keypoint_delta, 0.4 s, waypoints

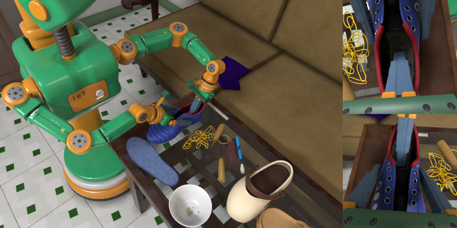R 48 780 643, 66 60 45, 56 0 -83, 73. L 83 801 665, -35 91 -22, -54 0 84, 0. Camera 1273, 0 77 64, 100 -1 0

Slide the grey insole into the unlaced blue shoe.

R500500500506501492495501508 L492503490485491490485491490
